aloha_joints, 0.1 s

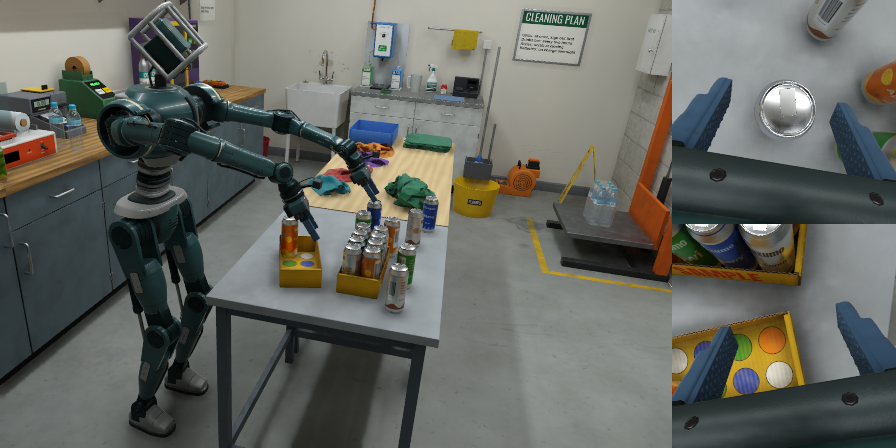R joints 102 29 -122 78 -92 39 31, 647 -156 1019, 49 17 -85, 37 -93 3, 80. L joints 79 34 -89 51 -113 48 34, 722 337 989, 59 8 -81, 14 -99 1, 79. Torso joints 486. Base. Camera 1101 -1555 1659, -25 89 -39, 95 29 7
[1.376, 0.600, -1.551, 0.888, -1.970, 0.839, 0.586, 0.72, 1.774, 0.511, -2.128, 1.357, -1.608, 0.684, 0.549, 0.72, 0.486, 0.000, 0.000, 0.000]

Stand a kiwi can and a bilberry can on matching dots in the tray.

[1.331, 0.569, -1.560, 0.850, -1.990, 0.791, 0.602, 0.72, 1.774, 0.511, -2.129, 1.358, -1.609, 0.684, 0.550, 0.72, 0.486, 0.000, 0.000, 0.000]
